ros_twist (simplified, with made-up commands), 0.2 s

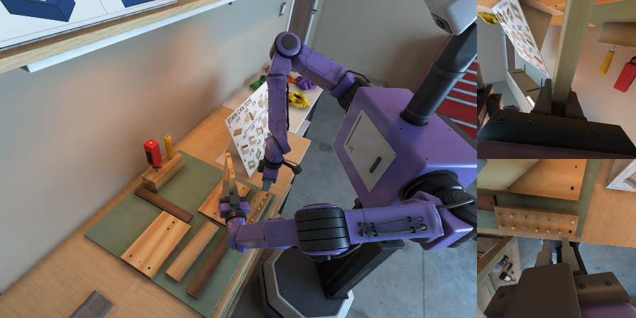R 355 -102 139, 1 0 -100, -27 -96 0, 21. L 502 -81 169, 10 -99 0, 99 10 2, 20. Base. Camera 577 497 874, -12 -71 -70, -99 8 9

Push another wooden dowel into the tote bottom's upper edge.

right_twist: {linear: {x: -0.024, y: -0.008, z: -0.175}, angular: {x: 0.00, y: 0.00, z: 0.00}}
right_gripper: {position: 0.021}
left_twist: {linear: {x: 0.000, y: 0.000, z: 0.000}, angular: {x: 0.00, y: 0.00, z: 0.00}}
left_gripper: {position: 0.001}
cmd_vel: {linear: {x: 0.000, y: 0.000}, angular: {z: 0.00}}
